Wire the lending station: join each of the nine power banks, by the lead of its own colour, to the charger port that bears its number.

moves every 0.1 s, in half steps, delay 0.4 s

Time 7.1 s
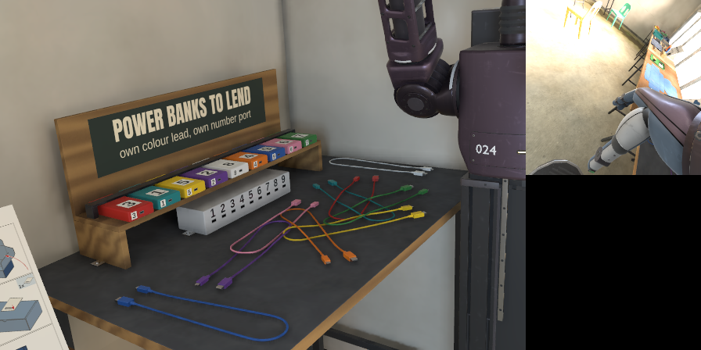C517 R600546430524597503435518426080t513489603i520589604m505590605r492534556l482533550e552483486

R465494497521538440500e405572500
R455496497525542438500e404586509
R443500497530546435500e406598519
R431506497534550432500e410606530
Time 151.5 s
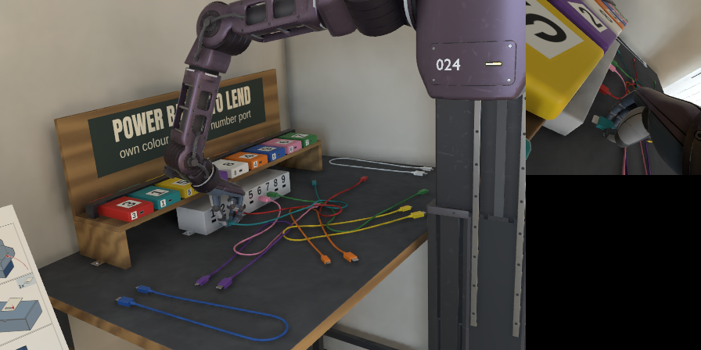C517 R473617542503600502574496567009t512529604i520551606m505550605r491536547l482535542e483513527

R491498505
R493498505
R492498503
R492498503
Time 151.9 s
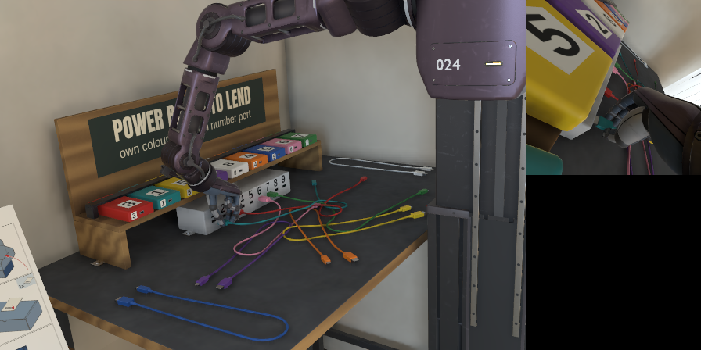C517 R470617544503600502574496567009t512529604i520551606m505550605r491536547l482535542e483514526

Rt503517494i498490496m500492496
R496500501t503519493i498488496m500490496
Rt504521492i498487495m500489495
Rt504522491i497487495m500489494
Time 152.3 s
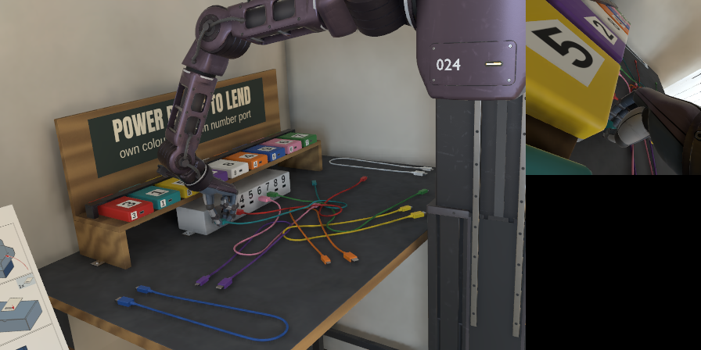C517 R469616545503600502574496567009t511529604i520551606m505550605r491536547l482535542e482515525

Rm499488494
Rt505525489i496485494m499486493
R496498499504500499500t507534481i496479490m499481489l500500501
R496498499506500497500t508535480
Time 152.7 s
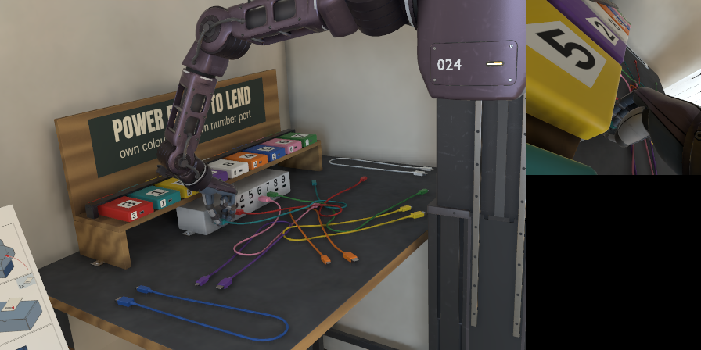C517 R469617545503600502574496567008t511530604i521551606m506550606r491536547l482535542e482515525

R494500499508500497500t507536479i496478490
R492500499508500497500
R490498500
R490498502
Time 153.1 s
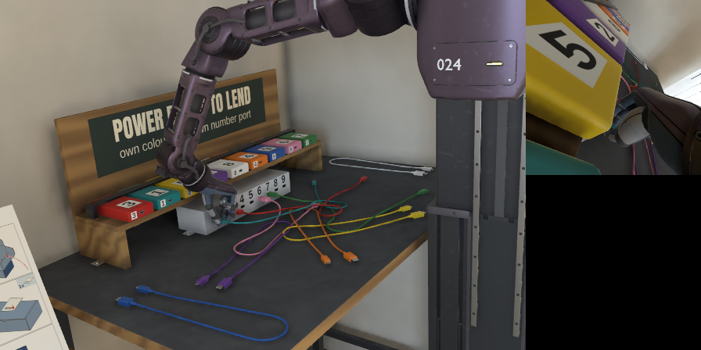C517 R468617546505600504574494567007t510530604i520551606m504550605r491536547l481535543e482516524

R488500502m501480489
hold
hold
hold
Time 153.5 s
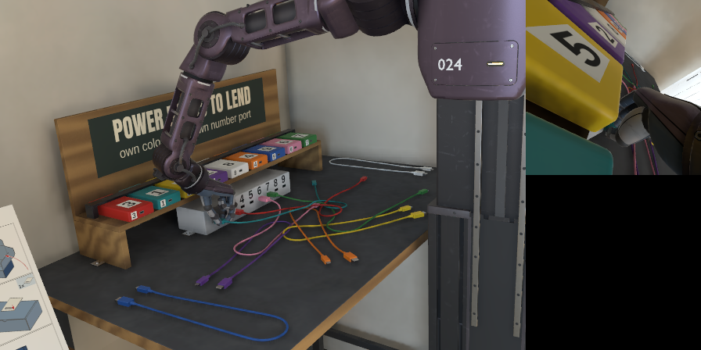C517 R468616546507600507574490566007t509531603i521551606m503551605r491536547l481535543e481518523

R488500498504498499500
R485500496506498497500
R486500498498498502500
R486500498491498509500
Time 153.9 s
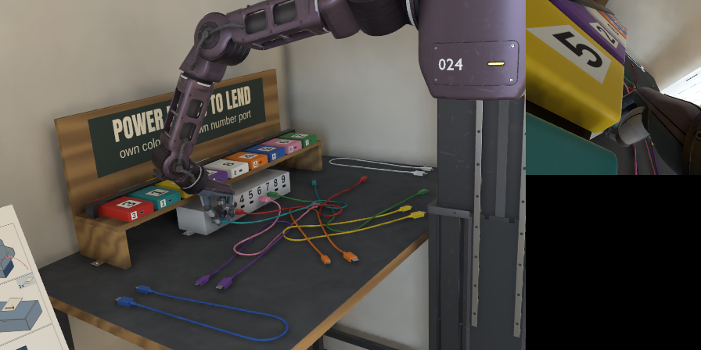C517 R468617546507600507575490566006t509532603i522551606m504552606r491536547l481535543e481518522

hold
R488500498500500502500
hold
hold
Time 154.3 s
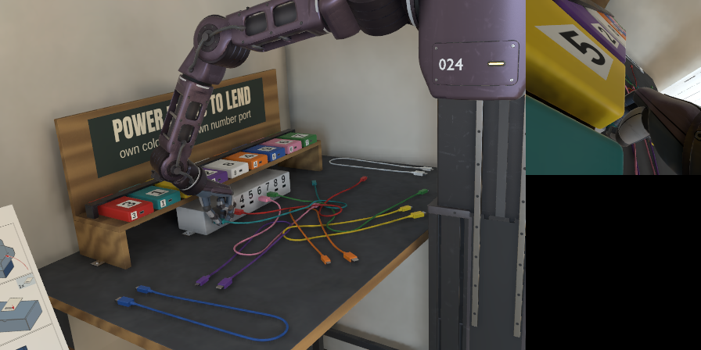C517 R467617546507600506574491566006t509533603i522552607m504552606r491536547l481535543e481518522

hold
hold
R485500496
R481502495
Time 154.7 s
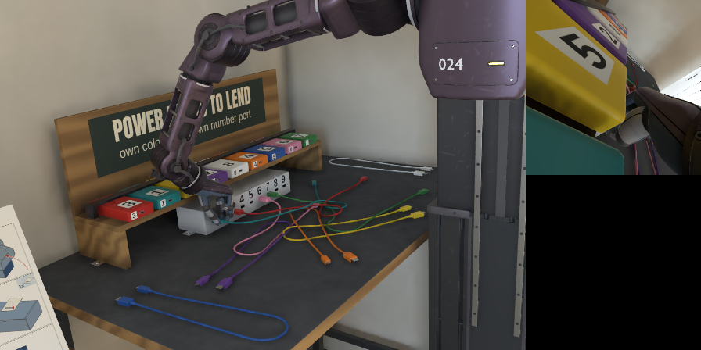C517 R467617546507600506575491566006t509533603i522552607m504552606r491536547l481535543e481519522

R479502495
R480500499
Ri493474488m500477487
hold
hold
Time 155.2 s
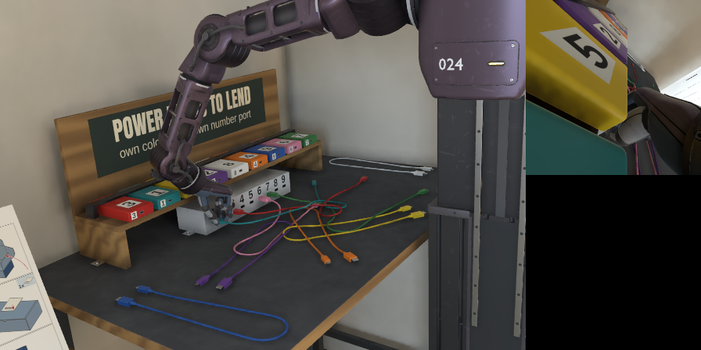C517 R466617545507600506575491566007t510534603i522554607m504552606r491536547l481535543e481520521

R488500502t506528484i494476490m500479489
R496498503t506525486i494478491m500480490
R503498506t505523488i495479492m500482491
R507498507t504522490i497480493m500483492
R505496505t503522490
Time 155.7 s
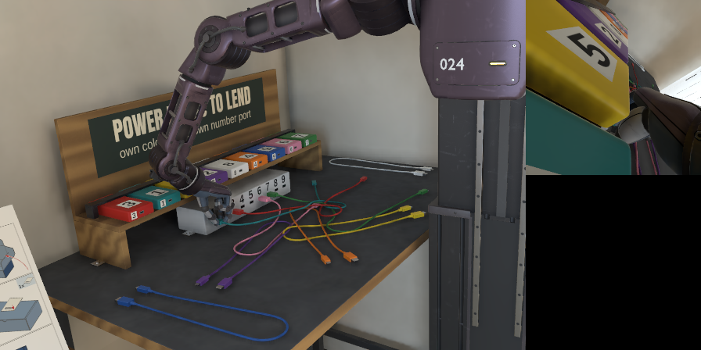C517 R466617545507600506575490566006t511534603i523554607m504553607r491536547l481535543e481520521

Rt504523490m500486493
Rt503523491i498484494
R501498504t503522491m499487494
Rt503518494i498488496m500491496
